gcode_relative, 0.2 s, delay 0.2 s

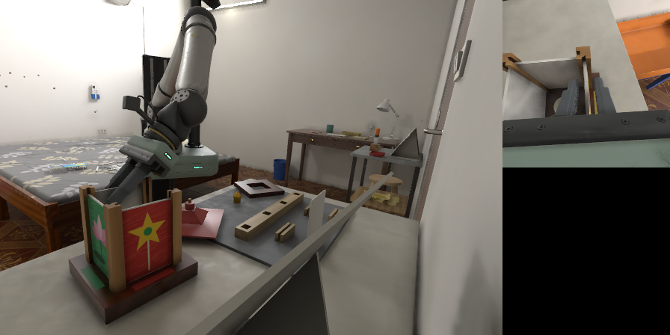R 639 -170 140, 28 -66 -70, -92 -39 1, 22. Base. Camera 1138 -149 320, -87 44 -25, 43 90 7

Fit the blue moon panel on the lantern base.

G91 G1 X3.8 Y16.1 Z31.5 A1.3 B0.3 C0.2 S22.3
